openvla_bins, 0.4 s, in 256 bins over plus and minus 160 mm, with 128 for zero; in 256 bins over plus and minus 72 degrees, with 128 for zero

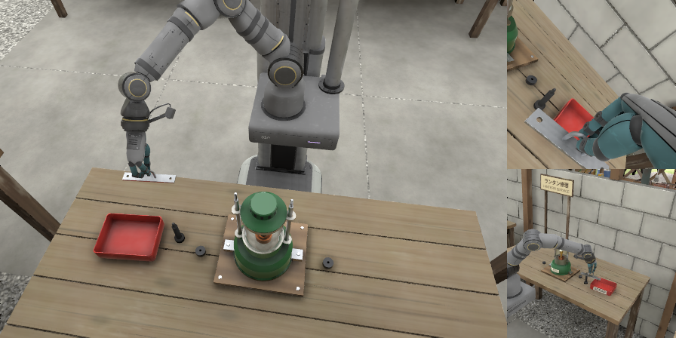R -278 6 866, 2 60 80, -15 79 -59, 0, tips 13 32 105, 19 43 106, 3 45 105. Base. Camera 868, -2 -60 -80

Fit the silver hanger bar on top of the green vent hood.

163 118 59 128 128 128 0 128 128 128 128 128 128 128 128 128 128 128 128
